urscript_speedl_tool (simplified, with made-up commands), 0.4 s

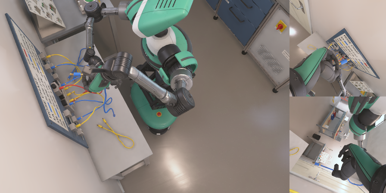R -201 1106 473, 9 29 -95, 100 0 10, 15, tips 18 26 106, 17 68 108, 7 43 74, -10 40 66, -21 39 60. L -240 726 374, -66 40 63, 21 -71 67, 0, tips 17 -40 106, 19 -53 107, 6 -45 62, -10 -44 55, -22 -42 51. Base. Camera 2209, -2 93 36, 100 2 0

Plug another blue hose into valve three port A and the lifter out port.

right: speedl(in_tool([0.000, 0.000, 0.000, 0.00, 0.00, 0.00]), a=5)
right: rq_move(216)
right: set_thumb([0.000, 0.000, 0.000])
right: set_index([0.000, 0.000, 0.000])
right: set_middle([0.000, 0.000, 0.000])
right: set_ring([0.000, 0.000, 0.000])
right: set_little([0.000, 0.000, 0.000])
left: speedl(in_tool([0.000, 0.000, 0.000, 0.00, 0.00, 0.00]), a=5)
left: rq_move(254)
left: set_thumb([-0.003, 0.008, 0.008])
left: set_index([-0.003, -0.010, 0.008])
left: set_middle([0.000, -0.001, 0.003])
left: set_ring([0.000, 0.000, 0.000])
left: set_little([-0.001, 0.003, 0.003])
set_base([0.000, 0.000, 0.000])
